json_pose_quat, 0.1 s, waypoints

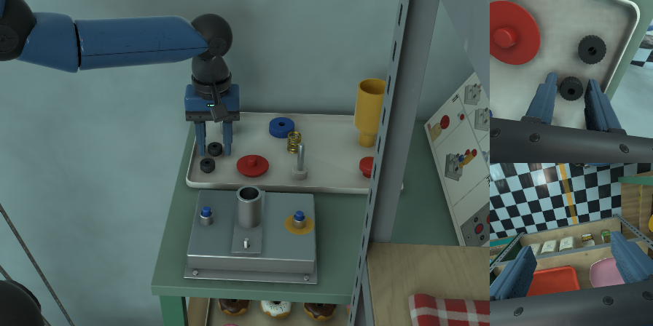R 341 -310 161, 0 0 -100, 0 100 0, 94. L 378 376 22, 0 0 -100, -100 -9 0, 37. Base. Camera 518 -504 682, -7 78 -62, 100 9 -1
{"right": {"position": [0.341, -0.310, 0.161], "rotation": [0.000, 0.000, 1.000, 0.000], "gripper": 0.094}, "left": {"position": [0.378, 0.376, 0.022], "rotation": [0.001, 0.739, -0.674, -0.001], "gripper": 0.037}, "base": [0.000, 0.000, 0.000]}

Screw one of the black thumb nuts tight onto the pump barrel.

{"right": {"position": [0.341, -0.310, 0.162]}, "left": {"position": [0.378, 0.376, 0.023], "rotation": [-0.001, 0.735, -0.678, -0.002], "gripper": 0.000}, "base": [0.000, 0.000, -0.001]}
